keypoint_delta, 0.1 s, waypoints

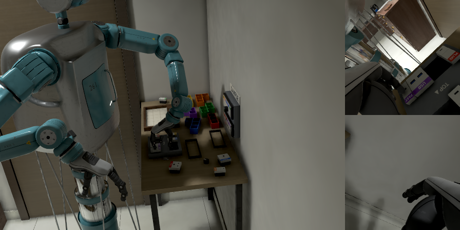R -243 605 795, 0 100 0, 98 0 -21, 96, tips 15 -12 123, 21 106 124, 4 106 125. L -113 788 1350, 2 100 0, 100 -1 7, 32, tips 15 -15 124, 15 -79 125, 7 -44 74. Base. Camera 841, -4 43 90, 100 8 0

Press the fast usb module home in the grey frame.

R501500500501499500501500501 L504483490513497500504502499t500501500i500499501m500500500 B500500500
